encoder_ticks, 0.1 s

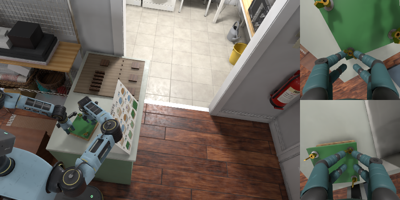R joints 82 19 -107 76 -95 69 -17, 513 -76 915, 3 -1 -100, -24 -97 0, 13, tips 18 -18 132, 19 11 131, -19 16 131, -19 -15 131. L joints 88 20 -118 96 -96 62 -43, 420 50 899, 0 0 -100, -52 -86 0, 15, tips 19 16 131, 19 -15 131, -19 -15 131, -19 15 131. Torso joints 801. Base. Camera -44 -490 2142, 56 5 -83, 22 -97 9
2979,2269,836,2913,969,2834,1851,13,18,-18,132,19,11,131,-19,16,131,-19,-15,131,3047,2272,707,3138,961,2749,1557,15,19,16,131,19,-15,131,-19,-15,131,-19,15,131,801,0,0,2048

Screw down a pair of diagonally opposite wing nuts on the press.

2973,2270,836,2904,973,2831,1837,42,18,-21,132,19,36,136,-19,16,131,-19,-16,131,3047,2271,708,3135,962,2750,1558,12,18,16,131,19,-14,130,-19,-15,131,-19,15,131,801,0,0,2048
